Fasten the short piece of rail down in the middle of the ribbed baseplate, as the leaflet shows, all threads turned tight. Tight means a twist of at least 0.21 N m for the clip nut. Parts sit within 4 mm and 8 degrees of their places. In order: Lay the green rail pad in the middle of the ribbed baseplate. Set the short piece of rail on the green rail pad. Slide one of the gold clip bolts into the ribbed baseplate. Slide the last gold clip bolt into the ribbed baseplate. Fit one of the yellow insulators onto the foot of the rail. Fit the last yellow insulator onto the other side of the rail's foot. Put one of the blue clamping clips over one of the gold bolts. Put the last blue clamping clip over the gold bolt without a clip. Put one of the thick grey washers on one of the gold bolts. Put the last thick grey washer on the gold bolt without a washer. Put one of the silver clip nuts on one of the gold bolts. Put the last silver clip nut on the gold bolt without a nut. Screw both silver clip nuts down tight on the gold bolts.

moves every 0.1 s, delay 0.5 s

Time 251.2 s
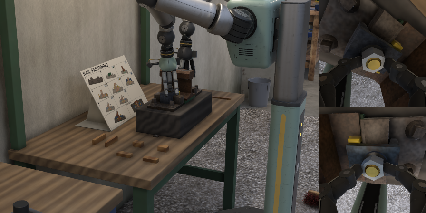C518 R529641814493599484557517581027t500477644i523595636m500522646r477594636e574539879 L512642773507598517511482598027t500524644i523405636m500479645r477406636e491534698

R501499499496555491500t500501500i500504498m500499500r500504498 L501499501505555509500t500501500i500499499m500501500r500498499
R501499499498529495500t500499500m500501500r500505497 L501499501503529505500m500500499
R501500500501487502500e498496498 L501499500499487498500t500501500i500498499e500501501
R501500500503456507500t500499500m500501500 L502500499497456493500t500501500m500500499
R501500500504447509500t500499500m500501500 L502500498496447491500t500502500r500499499
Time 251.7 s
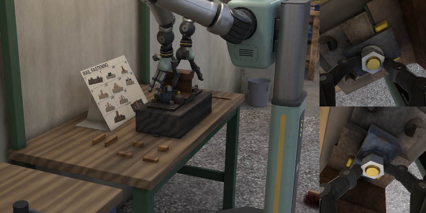C518 R529641814493599484598504480028t500476644i523584642m500522646r477583643e574543881 L511642773507598517595488529027t500523644i523412641m500478646r477415642e493529700

R501499499504445510500t500496500m500503500e499492497 L501499498496445490500t500504500m500499500e498507497
R501499500504446509500m500503500 L501499499496446491500r500499499
R501499500503446509500m500502499 L502499500496446491500t500503500r500501500
R501499500503446509500e500493497 L502500500496446491500t500501500r500501500
R501500500504445509500i500506496m500501500r500507496 L500500500496444491500
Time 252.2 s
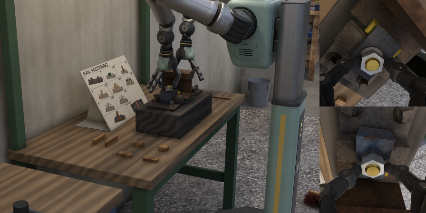C518 R529641814494599484600506496032t500475645i523589640m500524646r477587640e574542880 L512642774507598517589486543032t500525644i523410639m500475646r477411640e492531699

R501499499504445509500i500510493m500500501r500510494 L501499500496445491500i500495497m500499500r500494496e498506500
R501499500503446509500i500510492m500500501r500512492 L501499499496446491500i500493495r500493495
R501499500503446509500i500508494r500508494e500492496 L501499500496447491500r500493496
R501500500504446509500t500503500i500505496m500497500r500505495 L501500500496446491500t500497500i500491492m500498501r500490492
R501499499503446509500t500504500m500495500r500503497 L501499500496446491500t500496500e498506500
